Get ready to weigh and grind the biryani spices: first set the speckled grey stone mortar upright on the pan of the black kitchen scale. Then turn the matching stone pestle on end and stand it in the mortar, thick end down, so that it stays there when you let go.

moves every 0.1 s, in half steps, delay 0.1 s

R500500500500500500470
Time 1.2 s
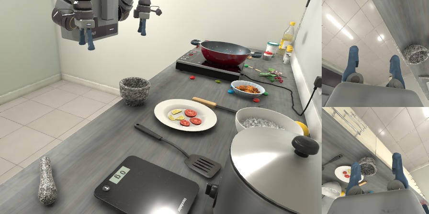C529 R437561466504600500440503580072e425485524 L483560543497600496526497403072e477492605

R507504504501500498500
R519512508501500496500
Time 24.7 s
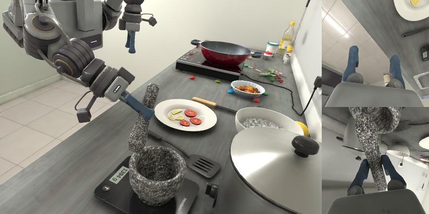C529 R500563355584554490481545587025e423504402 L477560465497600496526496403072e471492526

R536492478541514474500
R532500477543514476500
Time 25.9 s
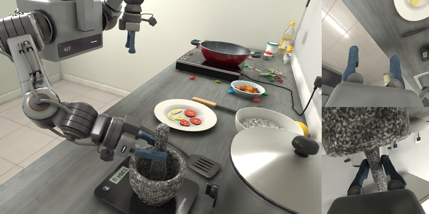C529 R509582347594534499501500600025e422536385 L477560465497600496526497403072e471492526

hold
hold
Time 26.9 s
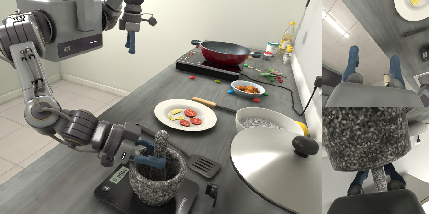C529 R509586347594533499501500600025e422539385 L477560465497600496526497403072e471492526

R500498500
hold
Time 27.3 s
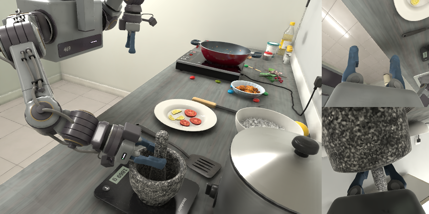C529 R509586347594533499501500600025e422539385 L477560465497600496526497403072e471492526

hold
hold
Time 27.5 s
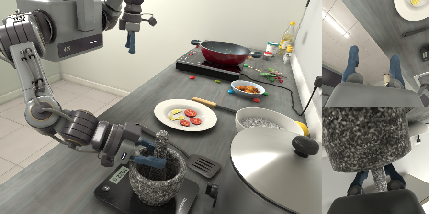C529 R509586347594534499501500600025e422539385 L477560465497600496526497403072e471492526

R500500500500500500526
hold
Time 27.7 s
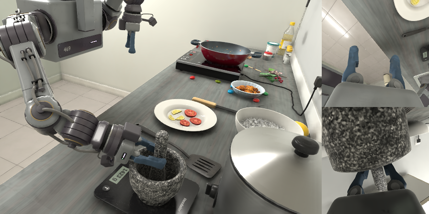C529 R509586347594534499501500600025e422539385 L477560465497600496526497403072e471492526

R498500499
hold
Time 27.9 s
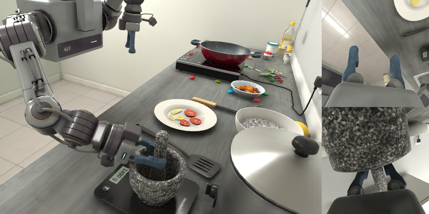C529 R509585347594534499501500600028e422539385 L477560465497600496526497403072e471492526

hold
hold
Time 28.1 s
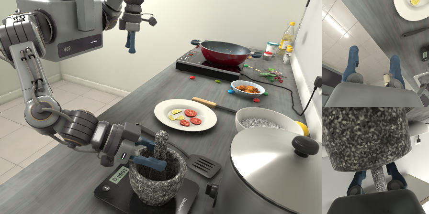C529 R509586347594534499501500600044e422539385 L477560465497600496526497403072e471492526

hold
hold
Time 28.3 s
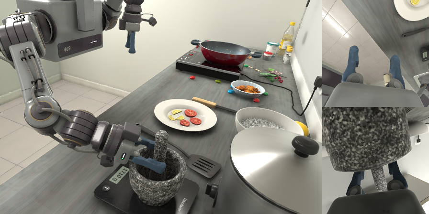C529 R509586347594534499501500600051e422539385 L477560465497600496526497403072e471492526

R490494500
R479488501
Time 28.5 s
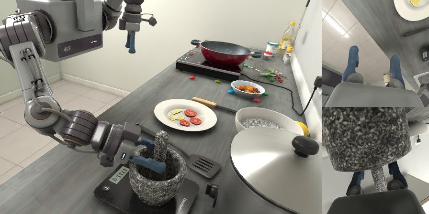C529 R509586347594534499501500600051e422539385 L477560465497600496526497403072e471492526

R462478500
R448470501500500500521
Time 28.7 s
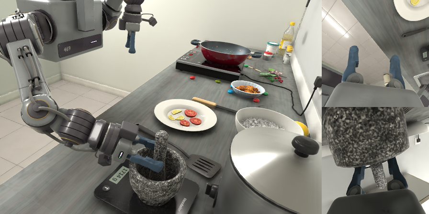C529 R507584347594534499501500600051e421537385 L477560465497600496526496403072e471492526

R438452501
R433438500
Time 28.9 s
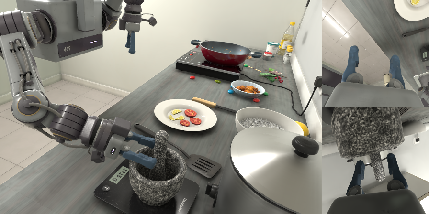C529 R503582347594534499501500600052e419533384 L477560465497600496526496403072e471492526

R440430500
R449430500
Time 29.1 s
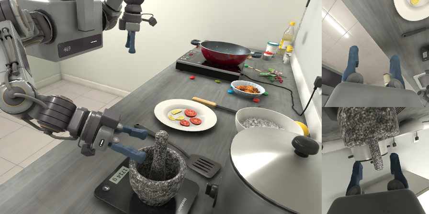C529 R497577347594534499501500600067e414528384 L477560465497600496526496403072e471492526

R462440502
R473454501
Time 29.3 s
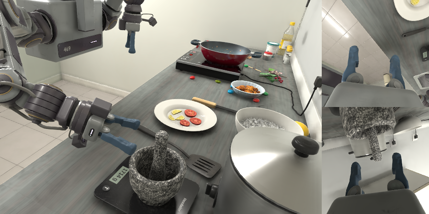C529 R493571347594534499501500600072e410522385 L477560465497600496526496403072e471492526

R483472502
hold
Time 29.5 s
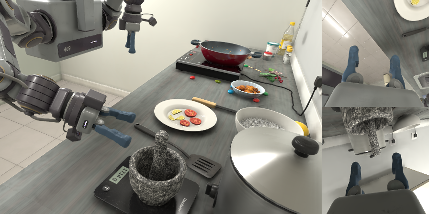C529 R491568347594533499501500600072e407519385 L477560465497600496526496403072e471492526

R497494500
hold
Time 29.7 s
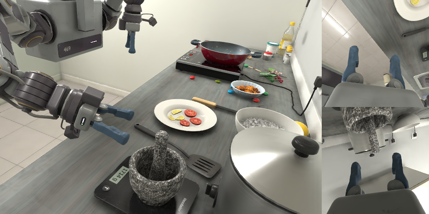C529 R490567347594534499501500600072e406517386 L477560465497600496526496403072e471492526

hold
hold
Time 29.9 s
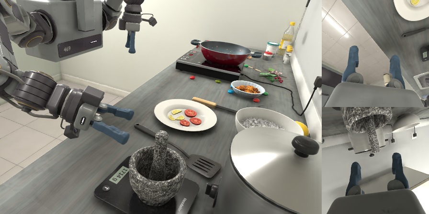C529 R490566347594534499501500600072e406517386 L477560465497600496526497403072e471492526

hold
hold
